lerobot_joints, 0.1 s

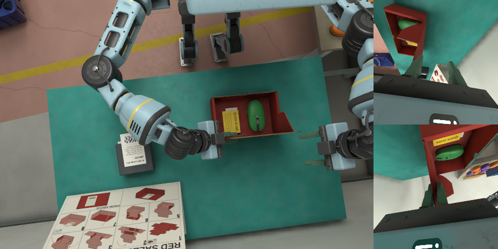R joints 129 35 -84 82 -48 59 -50, 605 -49 966, 1 82 -57, -100 2 0, 8. L joints 152 13 -97 36 -55 98 -62, 666 130 1081, 6 -38 -92, 100 0 6, 61. Torso joints 274. Base. Camera 603 -208 1869, -6 2 -100, 13 99 1
{"right_j1.pos": 129.4, "right_j2.pos": 35.4, "right_j3.pos": -83.6, "right_j4.pos": 81.9, "right_j5.pos": -48.1, "right_j6.pos": 59.4, "right_j7.pos": -50.5, "right_grip.pos": 8, "left_j1.pos": 152.0, "left_j2.pos": 13.2, "left_j3.pos": -96.7, "left_j4.pos": 35.8, "left_j5.pos": -54.7, "left_j6.pos": 97.6, "left_j7.pos": -61.9, "left_grip.pos": 56, "t1.pos": 274.1, "forward.pos": 0.0, "left.pos": 0.0, "turn_left.pos": 0.0}

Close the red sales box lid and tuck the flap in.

{"right_j1.pos": 129.5, "right_j2.pos": 35.4, "right_j3.pos": -83.8, "right_j4.pos": 81.9, "right_j5.pos": -48.3, "right_j6.pos": 59.2, "right_j7.pos": -50.3, "right_grip.pos": 5, "left_j1.pos": 153.8, "left_j2.pos": 9.5, "left_j3.pos": -97.0, "left_j4.pos": 37.1, "left_j5.pos": -55.2, "left_j6.pos": 99.2, "left_j7.pos": -57.5, "left_grip.pos": 56, "t1.pos": 274.1, "forward.pos": 0.0, "left.pos": 0.1, "turn_left.pos": 0.0}
